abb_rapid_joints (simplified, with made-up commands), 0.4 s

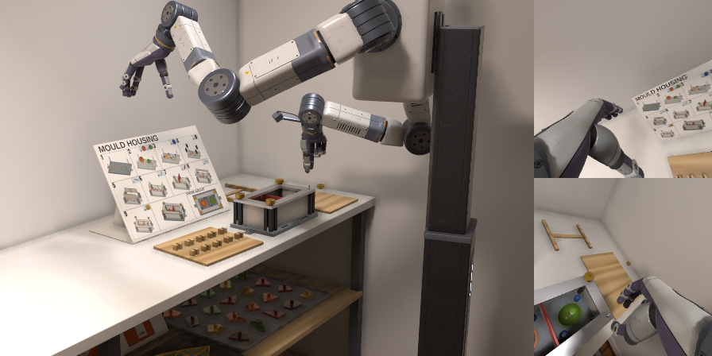R joints -12 14 -14 122 -28 -107 84, 354 -294 166, 0 0 -100, 24 -97 0, 32, tips 15 23 124, 24 70 125, 6 70 125, -10 40 66, -21 39 59. L joints 59 16 -39 87 27 -94 34, 671 102 427, 0 0 -100, -100 5 0, 96, tips 15 12 123, 21 -106 124, 4 -106 125, -13 -107 122, -28 -104 102. Torso joints 915. Base. Camera -273 1722 666, 34 -91 -25, -94 -35 0
T_ROB_R: MoveAbsJ [-11.8,13.7,-14.3,122.2,-28.3,-107.4,84.5], v10, fine, tool0;
T_ROB_R: g_MoveTo 31.9;
T_ROB_R: Set_thumb [15.3,23.3,124.3];
T_ROB_R: Set_index [23.8,70.0,125.1];
T_ROB_R: Set_middle [6.2,70.3,125.4];
T_ROB_R: Set_ring [-9.9,39.9,66.1];
T_ROB_R: Set_little [-21.4,38.7,59.2];
T_ROB_L: MoveAbsJ [59.1,15.6,-39.3,86.6,26.9,-93.7,34.4], v10, fine, tool0;
T_ROB_L: g_MoveTo 96.0;
T_ROB_L: Set_thumb [15.0,12.0,123.1];
T_ROB_L: Set_index [21.1,-105.6,124.2];
T_ROB_L: Set_middle [4.0,-106.2,125.3];
T_ROB_L: Set_ring [-12.6,-106.9,121.5];
T_ROB_L: Set_little [-28.2,-104.4,102.2];
Set_torso [914.7];
Set_base [0.0,0.0,0.0];

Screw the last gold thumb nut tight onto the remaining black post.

T_ROB_R: g_MoveTo 49.8;
T_ROB_R: Set_thumb [15.2,0.7,125.5];
T_ROB_R: Set_index [19.7,95.5,126.5];
T_ROB_R: Set_middle [5.2,45.7,95.1];
T_ROB_R: Set_ring [-9.9,39.9,66.2];
T_ROB_R: Set_little [-21.5,39.0,59.4];
T_ROB_L: MoveAbsJ [59.1,15.6,-39.3,86.5,26.9,-93.6,34.3], v10, fine, tool0;
